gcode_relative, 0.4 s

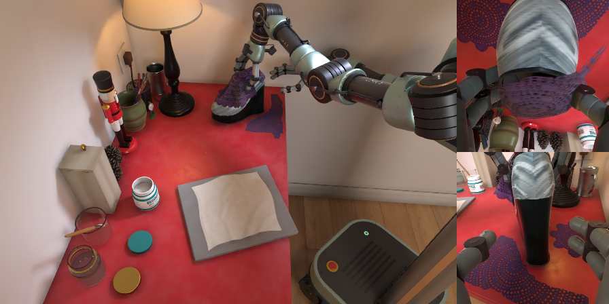R 629 31 120, 40 90 -19, 91 -41 0, 80, tips 0 -49 145, 12 48 147, -12 48 147. L 684 155 159, 11 28 -95, -95 31 -2, 61, tips 0 41 145, 12 -38 146, -12 -35 146. Camera -47 835 889, 52 -43 -74, -64 -77 0

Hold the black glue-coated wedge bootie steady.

T1 G91 G1 X0.0 Y0.0 Z0.0 A0.0 B0.0 C0.0 S79.9
T2 G91 G1 X0.0 Y0.0 Z0.0 A0.0 B0.0 C0.0 S46.2
